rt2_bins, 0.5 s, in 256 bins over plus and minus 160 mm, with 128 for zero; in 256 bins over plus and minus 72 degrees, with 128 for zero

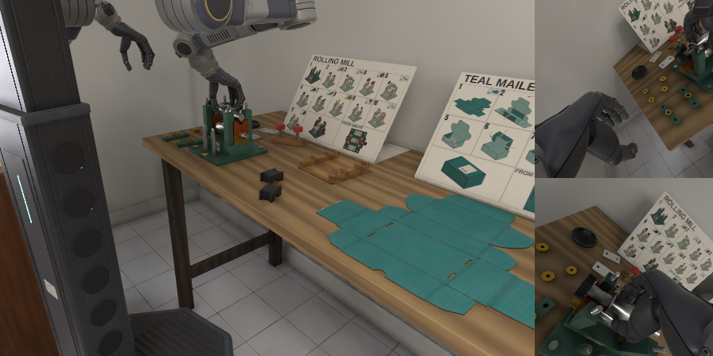R 429 54 132, 1 1 -100, 97 -24 1, 33, tips 15 21 124, 21 70 126, 5 70 125, -12 70 121, -27 66 109. L 372 376 243, 0 0 -100, -94 34 0, 44, tips 15 -17 124, 21 -76 126, 4 -76 125, -13 -77 122, -28 -79 109. Base. Camera -405 -717 411, 74 54 -41, 59 -81 0

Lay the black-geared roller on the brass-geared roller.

0 128 128 121 128 128 128 207 128 128 128 128 128 128 128 128 128 128 128 128 128 128 128 128 128 128 128 128 128 138 128 128 128 128 128 128 128 128 128 128 128 128 128 128 128 128 128 128
